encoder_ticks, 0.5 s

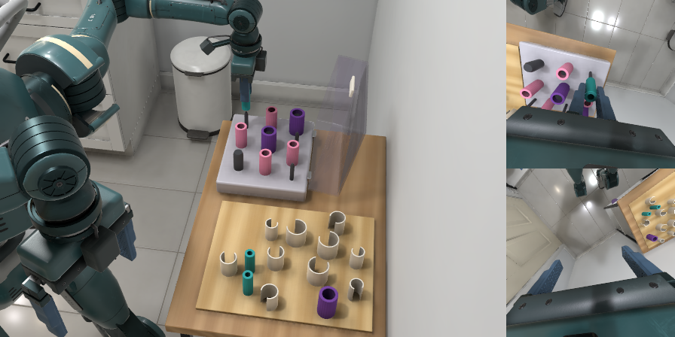R joints 141 26 -109 89 -45 97 -122, 404 -103 442, 0 0 -100, 0 100 0, 110. L joints 98 124 -97 108 85 -91 7, 175 598 149, -1 0 -100, -38 92 1, 20. Torso joints 402. Base. Camera 765 -342 1040, -36 59 -72, 86 52 0
3655,2341,806,3057,1534,3157,661,110,3160,3463,946,3280,3020,1009,2122,20,402,0,0,2048

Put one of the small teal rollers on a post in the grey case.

3657,2339,808,3051,1536,3162,659,110,3159,3458,852,3267,2992,1100,2124,10,399,0,0,2048
